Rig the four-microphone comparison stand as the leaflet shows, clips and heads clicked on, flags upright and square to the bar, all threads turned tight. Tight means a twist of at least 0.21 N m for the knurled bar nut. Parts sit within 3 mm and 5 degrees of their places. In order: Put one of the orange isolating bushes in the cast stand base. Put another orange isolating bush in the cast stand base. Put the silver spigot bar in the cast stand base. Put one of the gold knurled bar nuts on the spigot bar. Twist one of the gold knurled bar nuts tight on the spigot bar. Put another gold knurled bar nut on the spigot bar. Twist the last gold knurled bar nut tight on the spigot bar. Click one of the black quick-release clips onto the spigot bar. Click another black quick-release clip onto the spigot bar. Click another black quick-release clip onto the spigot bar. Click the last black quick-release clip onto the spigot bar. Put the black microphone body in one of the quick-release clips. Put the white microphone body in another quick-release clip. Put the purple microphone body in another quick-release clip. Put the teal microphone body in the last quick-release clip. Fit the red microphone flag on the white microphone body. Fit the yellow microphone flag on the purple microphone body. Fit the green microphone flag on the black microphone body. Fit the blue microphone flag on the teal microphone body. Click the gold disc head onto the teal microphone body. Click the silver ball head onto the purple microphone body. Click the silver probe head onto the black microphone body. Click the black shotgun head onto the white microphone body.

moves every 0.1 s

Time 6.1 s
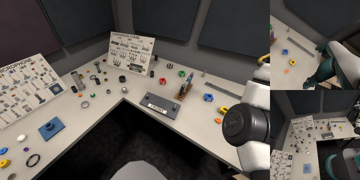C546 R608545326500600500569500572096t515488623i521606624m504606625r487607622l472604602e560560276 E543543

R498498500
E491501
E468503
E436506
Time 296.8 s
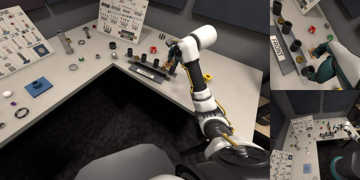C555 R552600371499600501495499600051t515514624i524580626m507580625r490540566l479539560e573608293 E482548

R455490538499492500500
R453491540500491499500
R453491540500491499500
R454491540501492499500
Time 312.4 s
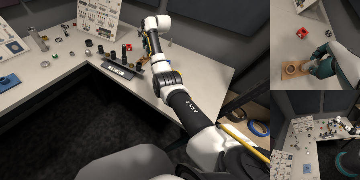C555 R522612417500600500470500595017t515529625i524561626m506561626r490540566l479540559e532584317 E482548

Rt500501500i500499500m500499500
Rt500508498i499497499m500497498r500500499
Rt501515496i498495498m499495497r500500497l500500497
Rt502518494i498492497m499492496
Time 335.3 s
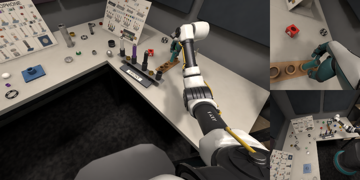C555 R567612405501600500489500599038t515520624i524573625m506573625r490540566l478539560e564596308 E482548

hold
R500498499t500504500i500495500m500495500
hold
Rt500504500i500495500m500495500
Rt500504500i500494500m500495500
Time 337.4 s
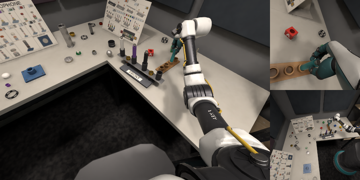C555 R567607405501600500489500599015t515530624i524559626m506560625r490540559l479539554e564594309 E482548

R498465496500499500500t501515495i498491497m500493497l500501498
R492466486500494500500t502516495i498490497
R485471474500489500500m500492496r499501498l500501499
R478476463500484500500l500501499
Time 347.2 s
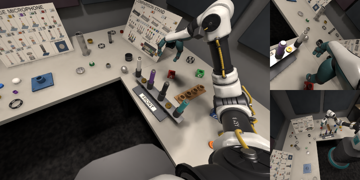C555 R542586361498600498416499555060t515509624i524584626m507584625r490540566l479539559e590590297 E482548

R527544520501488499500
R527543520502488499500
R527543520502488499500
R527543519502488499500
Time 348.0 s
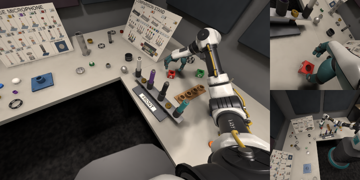C555 R561617375499600499404500529060t515509624i524584626m507584625r490540566l479539559e586594296 E482548

R503503500
hold
hold
R499498499
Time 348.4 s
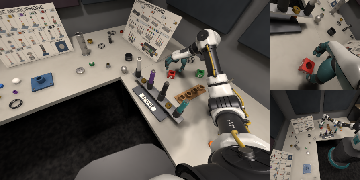C555 R562619376500600500404500528060t515509624i524584626m507584625r490540566l479539559e586594296 E482548

hold
hold
R499498500
hold
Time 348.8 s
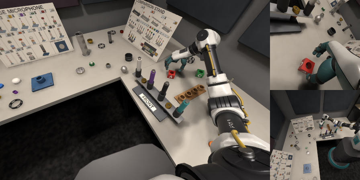C555 R562619376500600500404500528060t515509624i524584626m507584625r490540566l479539559e586594297 E482548

hold
hold
R500505498
R500512498501499500500
R500517498
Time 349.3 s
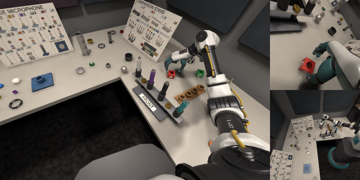C555 R562621376500600500404500528060t515509624i524584626m507584625r490540566l479539559e585595296 E482548

R500517499
R499516499
R499514499
R499508499
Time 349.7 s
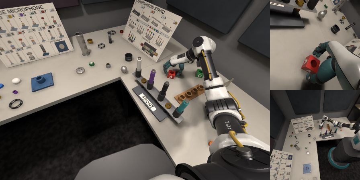C555 R562628376500600500404500527060t515509624i524584626m507584625r490540566l479539559e584597295 E482548

R500502499500500500500
hold
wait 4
R499497498
hold
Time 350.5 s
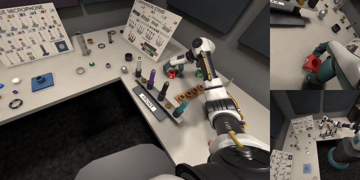C555 R562629376500600500404500527060t515509624i524584626m507584625r490540566l479539559e584598295 E482548

hold
hold
Rt500506500i500495500m500495500
hold
Ri500495500m500495500
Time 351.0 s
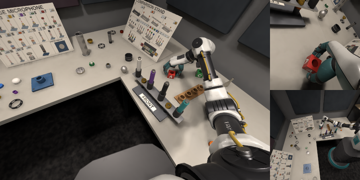C555 R562629376500600500404500527053t515513624i524581626m507581625r490540566l479539559e584598295 E482548

Rt500504500i500495500m500495500
Rt500504500i500495500m500495500
Ri500495500m500495500
Rt500504500i500494500m500495500
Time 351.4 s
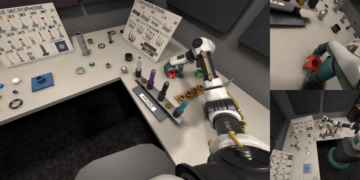C555 R562629376500600500404500527043t515517624i524575626m507575625r490540566l479539559e584598295 E482548

Rt500504500i500494500m500495500
Rt500499500i500494500m500494500
Rt501504499i500498499m500498499
Rt501514498i499495499m500495498r500500498l500500498
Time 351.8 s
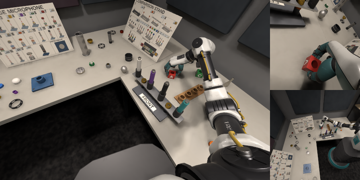C555 R562629376500600500404500527040t515516624i524570626m507571626r490540566l479539559e584598295 E482548

Rt502523495i499493498m499493497r500500497
R500497499t502523495i499490498m499491497l500500497
R500495498t502522495i499488497m499489497r500500497
R500489498r500500497l501501498
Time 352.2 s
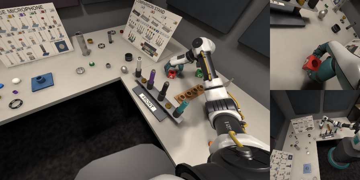C555 R562628376500600500404500527037t515520624i524571626m506571625r490540563l479539556e585597295 E482548

R499482498r500500497l501501498
R499472499501500500500r500500497l500501498
R499463499503500500500
R499454498506500499500t501522495r500501497l500500498
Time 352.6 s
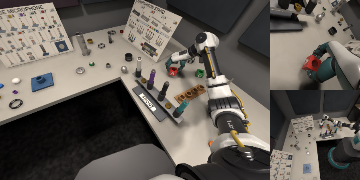C555 R562620376500600502404499527037t515519624i524571625m506571625r490540560l479541554e586595296 E482548

R500446497508500499500
R499442497510500499500l500501498
R499440497510500499500r499501498
R499440497510500499500
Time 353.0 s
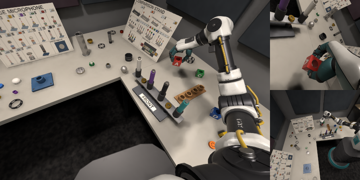C555 R562599376502599514404498527037t515519624i524571625m506571625r490541557l478541552e593587296 E482548

R499440497510500499500
R499441497511500499500r500502499l500500499
R499441497511500499500
R499448497509500499500
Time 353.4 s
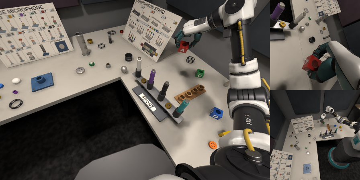C555 R562576376503596528404496527037t515519624i524571625m506571625r490543556l478542551e596579298 E482548

R499459497507500499500
R499474498
R499486499502500500500
hold
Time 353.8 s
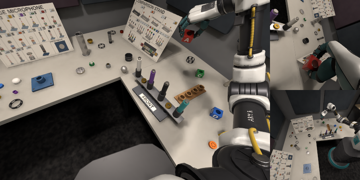C555 R562565376504594534404495526037t515519624i524571625m506571625r490543556l478542551e594576301 E482548

hold
hold
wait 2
B500502498
B499510490
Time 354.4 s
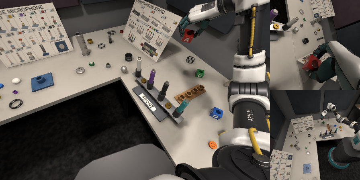C555 R562565376504594534404494526037t515519624i524571625m506571625r490543556l478542551e594575301 E482548

R499498498 B497521479
R497496496501500499500 B495533467
B494543456
B494553447
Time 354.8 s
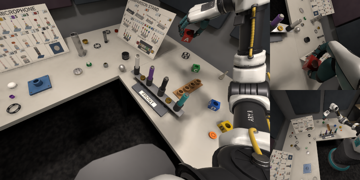C555 R561565375504594534404495526037t515519624i524571625m506571625r490543556l478542551e593575300 E482548

B494560440
B494565435
R499499501 B493568431
B493570429
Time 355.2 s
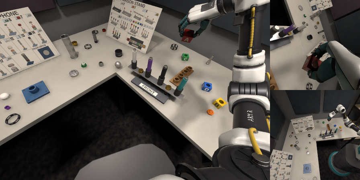C555 R561565376504594534404495526037t515519624i524571625m506571625r490543556l478542551e594576301 E482548

B493568431
B494566433
B494562437
B494555444
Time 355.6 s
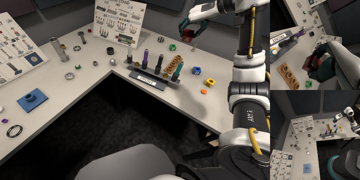C555 R562565376504594534404495526037t515519624i524571625m506571625r490543556l478542551e595576301 E482548

B494548452
B496537463
B497526474
B498513486
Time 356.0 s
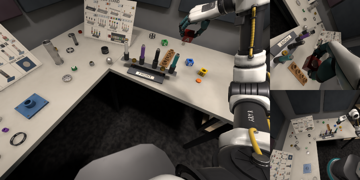C554 R563565376504594534404495526037t515519624i524571625m506571625r490543556l478542551e596576301 E482548

hold
hold
hold
hold
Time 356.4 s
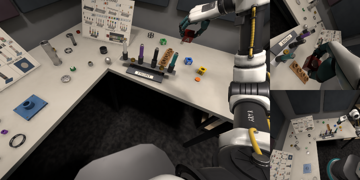C555 R562566376504594534404495526037t515519624i524571625m506571625r490543556l478542551e594575300 E482548

hold
hold
hold
hold
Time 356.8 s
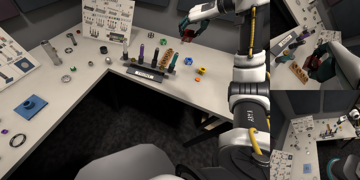C555 R562565376504594534404495526037t515519624i524571625m506571625r490543556l478542551e594576301 E482548

R486499501500501501500
R470500504499503502500
R452501507499504503500
R444502510499505503500
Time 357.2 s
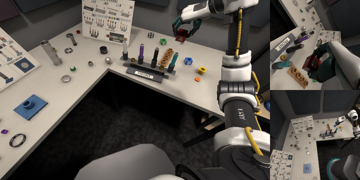C555 R553566377503594533405493529037t515519624i524571625m506571625r490543556l478542551e585580306 E482548

R439502510499505503500
R438502510499506503500
R438502510499505503500
R440502511498505503500
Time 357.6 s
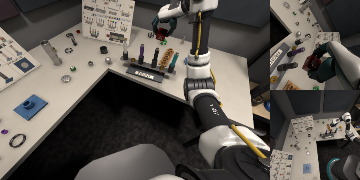C555 R530568382501595531407489536037t515519624i524571625m506571625r490543556l478542551e559587315 E482548

R440502513496504503500
R440503516494503503500
R441503520490500501500
R444503522487498500500
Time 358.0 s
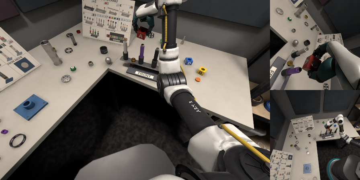C555 R507570388499597523409489540037t514519624i524571625m506571625r490543556l478542551e533583318 E482548

R452503521487497499500
R462504518488497499500
R469504516489497499500
R478509512491498499500
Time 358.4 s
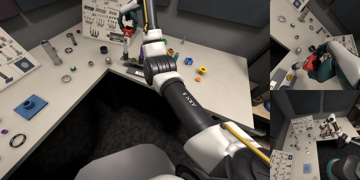C555 R492572395500600505407498538037t514519624i524571625m506571625r490543556l478542551e521567321 E482548

R486517506495498500500
R495516502
R499508500
hold
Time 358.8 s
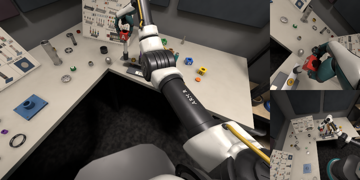C555 R488577397500600500407500536037t514519624i524571625m506571625r490543556l478542551e519564321 E482548

hold
hold
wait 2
R500499498
hold
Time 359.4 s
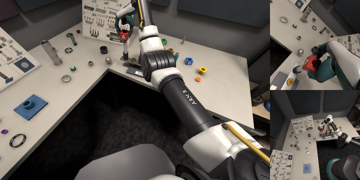C555 R488577397500600501407499536037t514519624i524571625m506571625r490543556l478542551e520565321 E482548

R500499498
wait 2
R499500498500501499500
R498502498500501498500
R498504498
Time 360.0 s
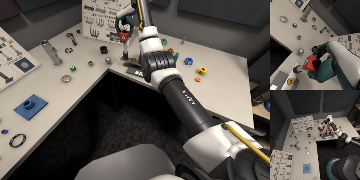C555 R488578397501600500407500537037t514519624i524571625m506571625r490543556l478542551e519565321 E482548

R498503498
R499504498
R499505498
R500508498
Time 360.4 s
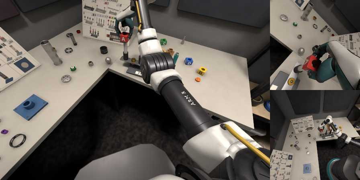C555 R488580397501600500407501537037t514519624i524571625m506571625r490543556l478542551e519567320 E482548

R500511498
R500516498
R499519499
R499523499
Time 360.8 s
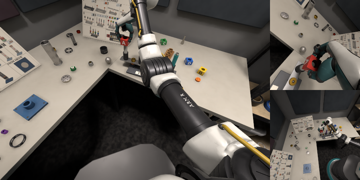C555 R488587397501600500407501537037t514519624i524571625m506571625r490543556l478542551e519571319 E482548

R499525499
R500524498
R500519498501500500500
R500513498
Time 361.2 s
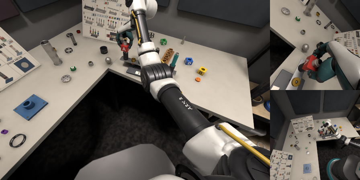C555 R488596397501600500407501537037t514519624i524571625m506571625r490543556l478542551e520577318 E482548

R499509498
R499506498
R499504499
hold
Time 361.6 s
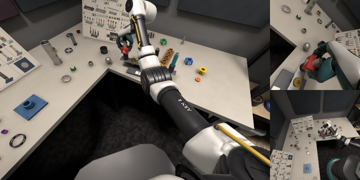C555 R488600397501600501407501537037t514519624i524571625m506571625r490543556l478542551e520579317 E482548

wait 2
Rt501517496i499491498m500492497
Rt500506499i500497499m500497499
Rt500499500i500501500m500501500
Rt500497500i500503500m500503500
Rt500495500i500505500m500505500
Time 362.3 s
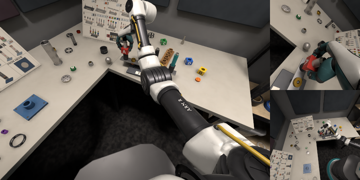C555 R488600397501600501407501537041t514517624i524573625m506573625r490543556l478542551e520579317 E482548

Rt500489500i500514500m500514500r500498504l500499504
Rt501492500i500511500m500511500r500499504l500499503
Rt501496500i500507500m500507500r500498507l501498506
Ri500501500l501499503
